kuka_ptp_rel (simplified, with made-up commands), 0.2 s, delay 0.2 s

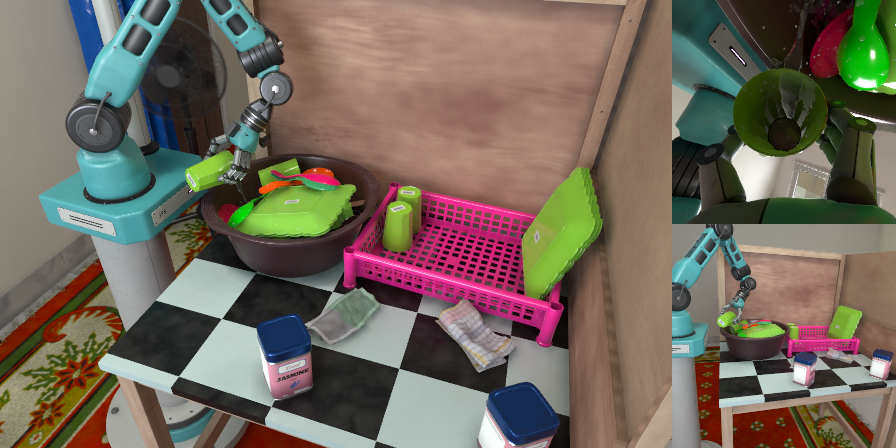R joints -33 32 125 19 63 33, 252 82 212, -47 -49 -74, 88 -34 -34, 60, tips 0 -40 122, 19 35 123, 0 35 123, -19 32 123. Camera 899 -741 775, -32 75 -58, 92 39 -1

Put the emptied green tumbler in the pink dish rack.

PTP_REL {A1 -2.02, A2 2.61, A3 -2.16, A4 4.64, A5 3.15, A6 -1.85}
GRIP(45.0)
